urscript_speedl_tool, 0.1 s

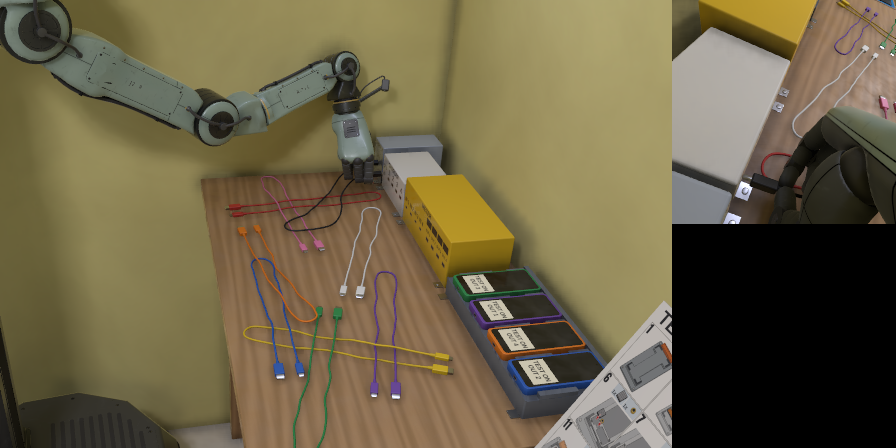R 109 796 1643, 17 94 30, 10 28 -95, 0, tips 22 48 129, 25 66 131, 8 52 85, -13 49 75. Base. Camera 830, 2 49 87, 100 -5 0

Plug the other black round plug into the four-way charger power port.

speedl(in_tool([0.000, 0.000, 0.000, 0.00, 0.00, 0.00]), a=5)
rq_move(255)
set_thumb([0.000, 0.000, 0.000])
set_index([0.000, 0.000, 0.000])
set_middle([0.000, 0.000, 0.000])
set_ring([0.000, 0.000, 0.000])
set_base([0.000, 0.000, 0.00])
